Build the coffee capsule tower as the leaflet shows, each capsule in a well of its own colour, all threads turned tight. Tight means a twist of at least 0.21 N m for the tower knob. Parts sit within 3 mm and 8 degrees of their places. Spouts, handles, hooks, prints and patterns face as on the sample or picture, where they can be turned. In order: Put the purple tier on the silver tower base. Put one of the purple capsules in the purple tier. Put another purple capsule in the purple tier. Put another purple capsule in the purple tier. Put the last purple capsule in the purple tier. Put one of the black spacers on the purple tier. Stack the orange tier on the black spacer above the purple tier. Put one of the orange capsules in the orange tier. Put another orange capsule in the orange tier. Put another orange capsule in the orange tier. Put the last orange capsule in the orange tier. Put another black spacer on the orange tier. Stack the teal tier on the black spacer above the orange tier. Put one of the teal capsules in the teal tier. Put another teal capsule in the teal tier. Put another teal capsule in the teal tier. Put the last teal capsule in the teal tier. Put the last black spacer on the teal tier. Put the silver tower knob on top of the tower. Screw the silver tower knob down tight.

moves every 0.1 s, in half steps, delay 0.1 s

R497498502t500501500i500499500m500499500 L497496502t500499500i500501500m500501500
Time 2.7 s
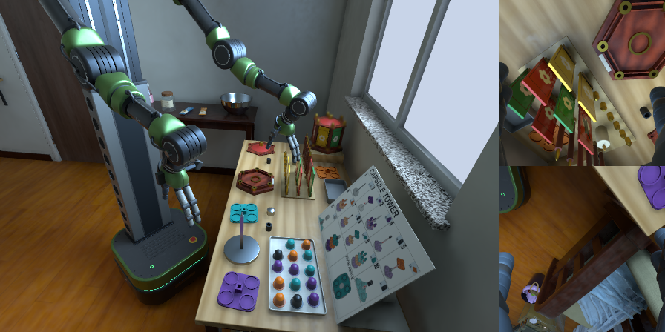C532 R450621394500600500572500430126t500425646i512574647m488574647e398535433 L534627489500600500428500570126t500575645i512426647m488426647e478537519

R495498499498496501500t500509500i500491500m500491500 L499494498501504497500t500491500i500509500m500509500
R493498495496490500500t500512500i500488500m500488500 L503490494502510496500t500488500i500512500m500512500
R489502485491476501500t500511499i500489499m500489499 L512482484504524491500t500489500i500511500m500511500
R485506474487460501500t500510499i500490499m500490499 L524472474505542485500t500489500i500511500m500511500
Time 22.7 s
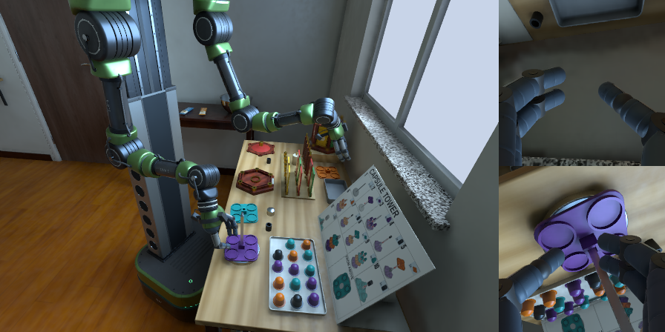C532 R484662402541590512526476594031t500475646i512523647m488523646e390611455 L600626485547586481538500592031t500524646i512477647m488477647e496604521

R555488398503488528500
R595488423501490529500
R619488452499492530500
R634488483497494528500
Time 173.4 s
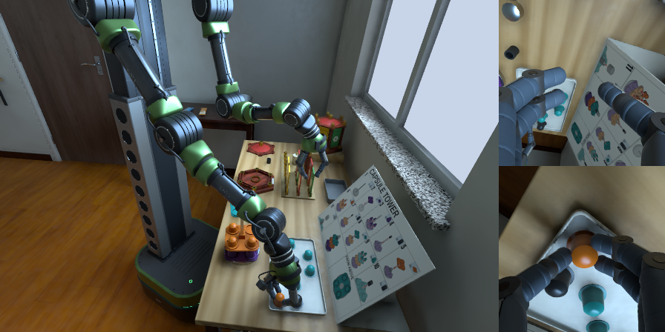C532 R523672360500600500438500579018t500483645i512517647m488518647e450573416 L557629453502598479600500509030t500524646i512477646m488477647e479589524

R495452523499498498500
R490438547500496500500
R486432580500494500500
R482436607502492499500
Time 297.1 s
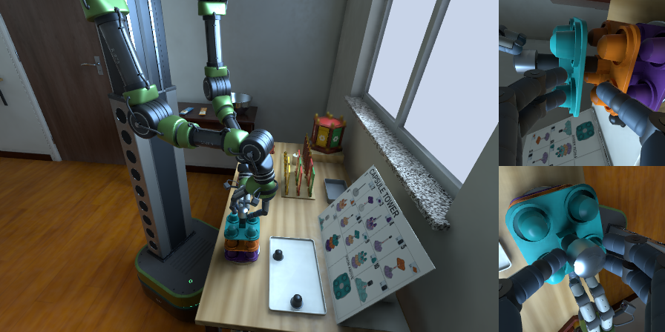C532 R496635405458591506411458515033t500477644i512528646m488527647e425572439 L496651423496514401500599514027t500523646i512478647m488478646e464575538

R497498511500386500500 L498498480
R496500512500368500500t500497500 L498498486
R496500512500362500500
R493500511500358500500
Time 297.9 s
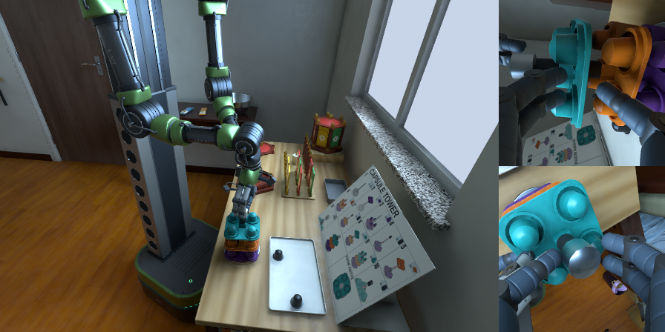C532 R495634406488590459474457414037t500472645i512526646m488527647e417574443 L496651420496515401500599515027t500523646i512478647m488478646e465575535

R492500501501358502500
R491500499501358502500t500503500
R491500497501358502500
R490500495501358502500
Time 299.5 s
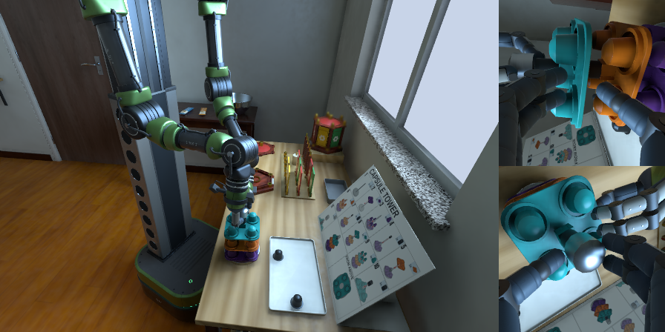C532 R495635405509590542519457588035t500475644i512527647m488527647e418574440 L496651420496515401500599515027t500523646i512478647m488478646e465575535

R502500499498406501500
R502498499497440499500
hold
R498498501
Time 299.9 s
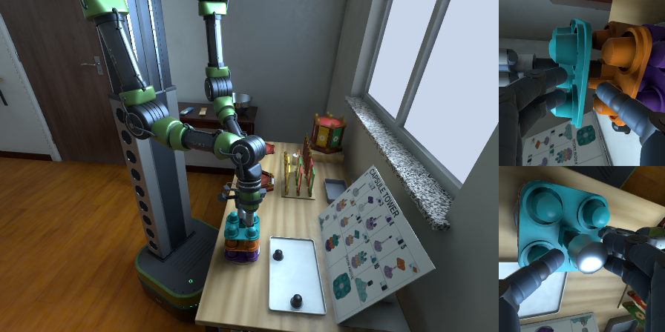C532 R496635404488591540474458587036t500475644i512528647m488527647e422573438 L496651420496515401500599515027t500523646i512478647m488478646e465575535

Rm500499500
Ri500498499
hold
Ri500497499
hold
L501498502
Rm500498499
hold
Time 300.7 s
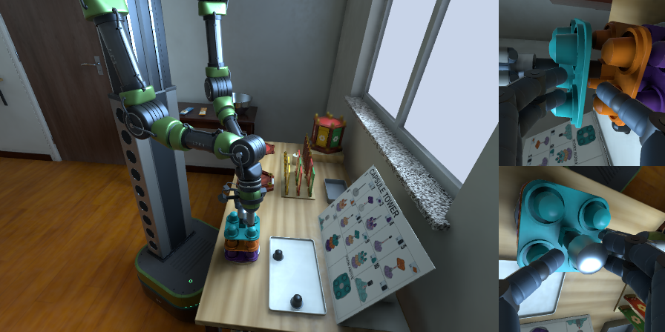C532 R496635404487591540471458586035t500475644i512527646m488527647e422573438 L496651420496515401500599515027t500523646i512478647m488478646e465575535

hold
Rt500501501i500499500m500499500 Lt500495500i500504500m500504500
Rt500502501i500501500m500501500 Li500505500
Rt500503501 Lt500495500i500505500m500504500
Rt500504500 Lt500495500i500505500m500505500
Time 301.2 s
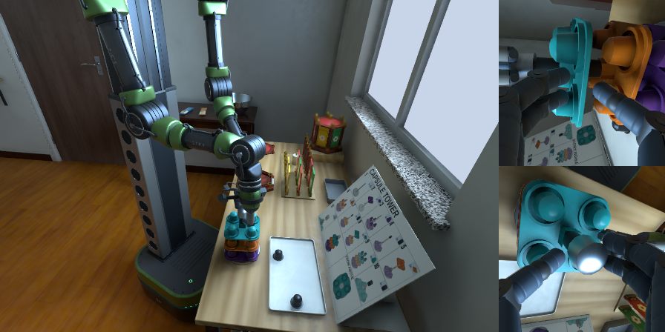C532 R496635404487591539471458586035t500476645i512528646m488527646e422573438 L496651420496515401500599515020t500519646i512482647m488481646e465575535

Rt500504500 Lt500495500i500505500
Rt500504500 Lt500495500i500505500m500504500
Rt500504500 Lt500495500i500505500m500505500
Rt500504500 Lt500495500i500506500
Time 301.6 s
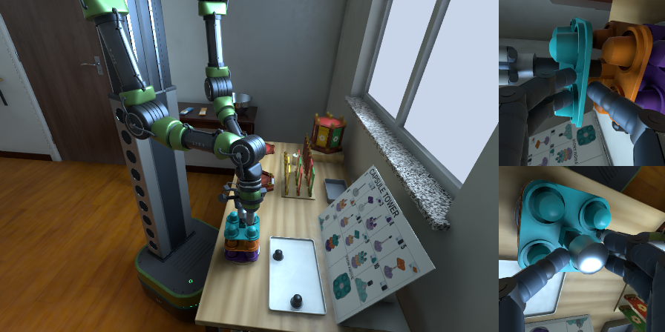C532 R496635404487591540471458586031t500480645i512528646m488528646e422573438 L496651420496515401500599515009t500513646i512487647m488486646e465575535

Rt500504498i500496499m500496499 Lt500499500i500501500m500501500
Rt500508496i500492498m500492498 Lt500494497i500505498m500504498
Rt500512494i500488497m500488497 Lt500488494i500509495m500509496
Lt500484492i500513494m500512495
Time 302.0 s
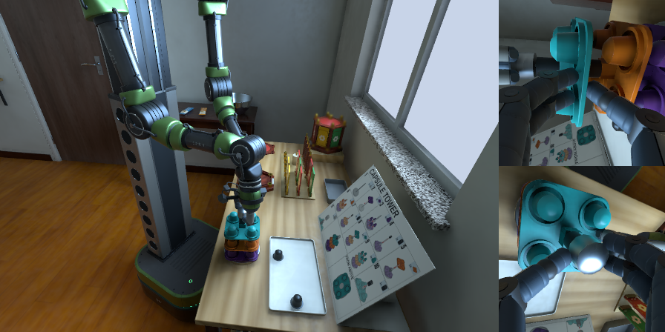C532 R496635404487591539471458586027t500482644i512527646m488527646e422573438 L496651420496515401500599515006t500511646i512489647m488487646e465575535

R498498501500504500500t500512496 Li500511495
R496500501500522500500i500490498 Lm500512495
R494500502502548499500i500489498m500489498 L497500503499498498500m500513495
R492502502502582499500t500513495i500489497m500489497
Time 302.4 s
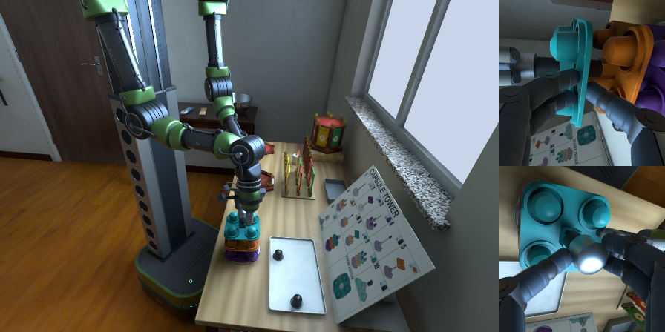C532 R496635404490591540477459588026t500483644i512526646m488526646e421573438 L496651420496514401500599514004t500509645i512490646m488487646e465575535

R491504503502612499500 L496500501500496500500
R489504504500630500500 L496500501500496500500
R489504506501638502500 L496500501500496500500
R492502509501642502500
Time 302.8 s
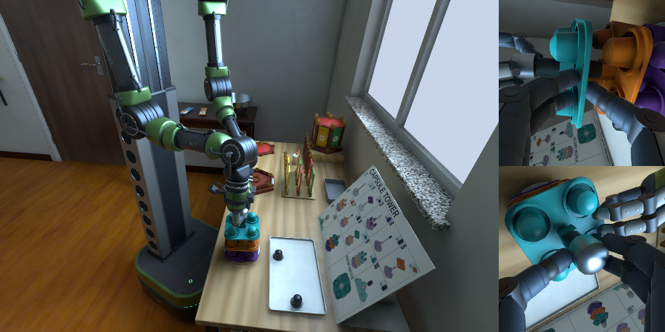C532 R495635404516591539531458585026t500483644i512526646m488525646e417574440 L496651420498514401500599514004t500510645i512490646m488487646e465575535

R495502510502642499500
R499502511500642500500
R501502510502642499500
R503502509502644499500
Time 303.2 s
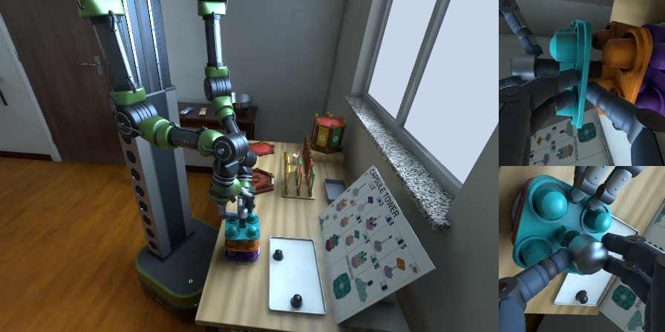C532 R494635405539591516583458537026t500483644i512526646m488525646e411575443 L495651420499514401500599514004t500510645i512490646m488488646e465575536

R503502509502644499500
R507502508500644500500
R508502506500642500500
R508502506499642498500
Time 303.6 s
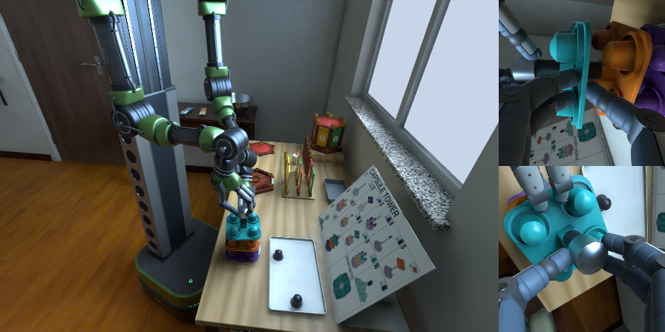C532 R494635406539591483584458465026t500483644i512526646m488525646e409575445 L496651420499514401500599514004t500510645i512490646m488488646e465575535

R509502503501642497500
R509504501501644497500
R510504499501644497500
R511504496499644498500
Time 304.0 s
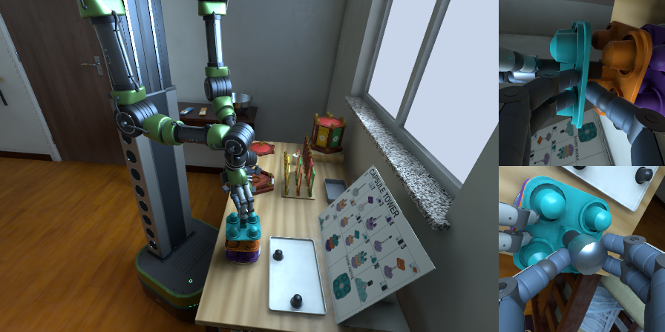C532 R495635407515591460533458416026t500482644i512525646m488524646e411575445 L496650420499513401500599513003t500510645i512490646m488488646e465575535

R511504494499644498500
R508504493499644498500
R508504491499644498500
R504504488497644499500
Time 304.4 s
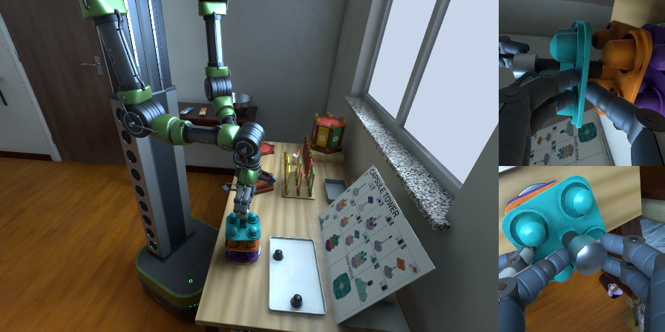C532 R496635407482591462462458418026t500482644i512525646m488524646e417574443 L496650420499514401500599513003t500510645i512490646m488488646e465575535

R504504486497644499500
R501504485497642499500
R499504485497638499500
R498502486498620501500
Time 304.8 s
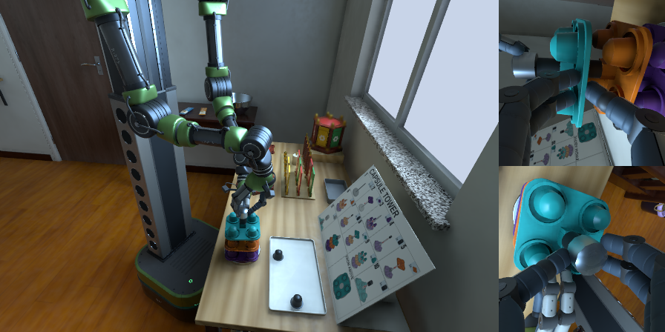C532 R497635406460591487414458471026t500482644i512525646m488524646e423573440 L496650420499514401500599514004t500510645i512490646m488488646e465575535

R496502489500596500500t500513496
R495502491500560500500
hold
hold
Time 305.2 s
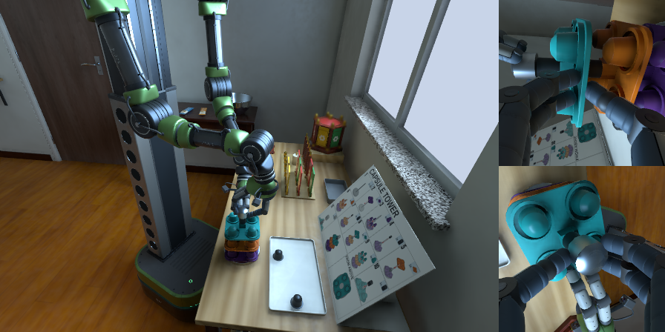C532 R497635406459591508411458516026t500482644i512525646m488525646e425572439 L496651420499514401500599514004t500510645i512490646m488488646e465575536

hold
hold
hold
R495500497498502501500t500506498i500495499m500495499
R495498497498504501500t500499500i500499500m500499500
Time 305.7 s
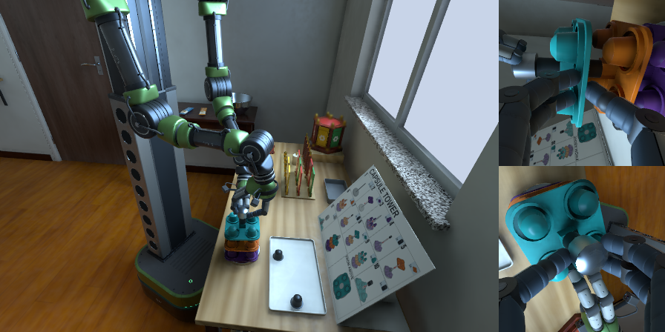C532 R497635406459591509411458519026t500482644i512525646m488525646e425572439 L496651420499514401500599514004t500510645i512490646m488488646e465575536

R495496497t500498500i500501500m500501500
R495498497501498502500t500498500i500503500m500503500
R497498499499476498500t500499500
R497498503499450496500i500501500
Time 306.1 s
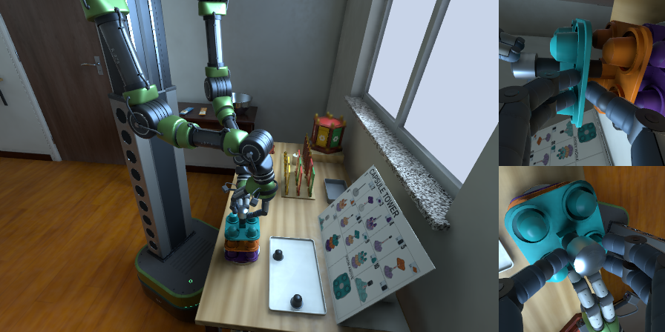C532 R496635405459591509411458520032t500479644i512527646m488527646e424572439 L496651420499514401500599514004t500510645i512490646m488488646e465575536

R496496508499418490500i500498500
R495496510502392487500i500497500m500499500
R495496510505376484500m500497500
R494496508507370483500
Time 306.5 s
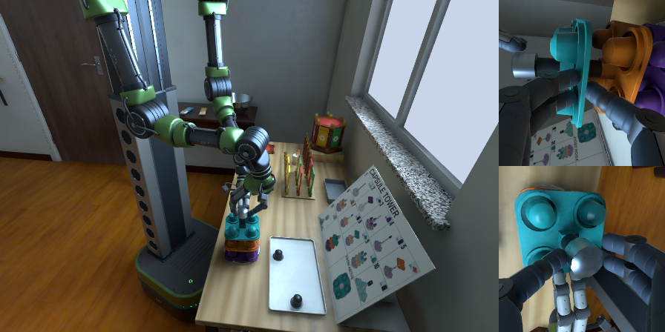C532 R496634406464593491410463477032t500478644i512526646m488527646e421573440 L495651420499514401500599514004t500510645i512490646m488488646e465575536

R493496504511368484500t500502499 Li500509497m500513494
R493496504515366487500
R492498502516366491500t500503499
R492498501516370492500t500503499
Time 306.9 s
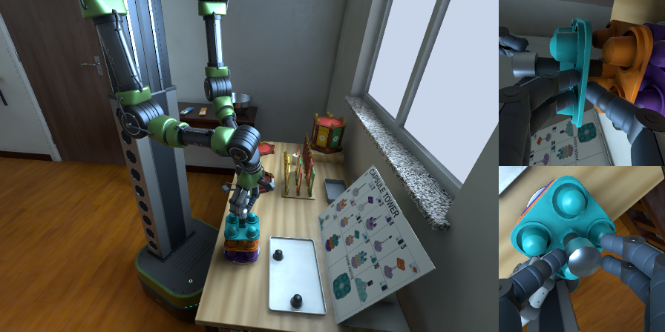C532 R496634406485596477448473419031t500477644i512525646m488525646e417574442 L495651420499514401500599514003t500510645i512490646m488488646e465575536

R494498500518388496500t500503499
R494496500515410499500
R496496499509444501500t500504499
R497496499504472501500
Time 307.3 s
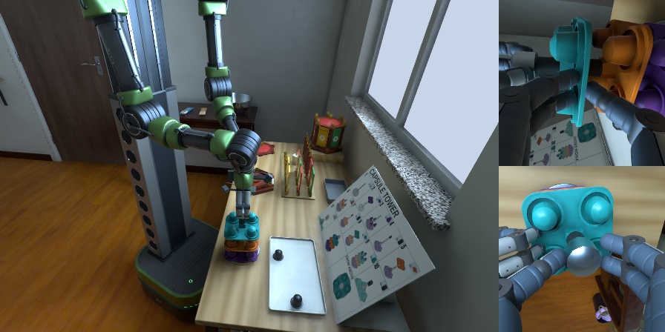C532 R495634406501598481504481402030t500478644i512525646m488525646e418574440 L496651420499514401500599514003t500510645i512490646m488488646e465575536

R497498499t500504499
Rt500504499
hold
hold
hold
